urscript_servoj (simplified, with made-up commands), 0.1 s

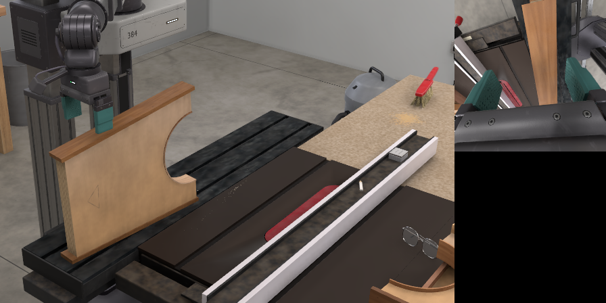R joints 51 81 81 1 -89 44, 408 -438 333, 3 0 -100, -99 10 -3, 94. Torso joints 782. Camera 1441 -1340 955, -53 71 -46, 79 61 2
servoj([0.8932, 0.081, 0.081, 0.0225, -1.5549, 0.7741])
rq_move(0)
set_torso([0.782])

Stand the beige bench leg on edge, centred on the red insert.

servoj([0.9596, 0.091, 0.091, 0.0047, -1.5667, 0.7123])
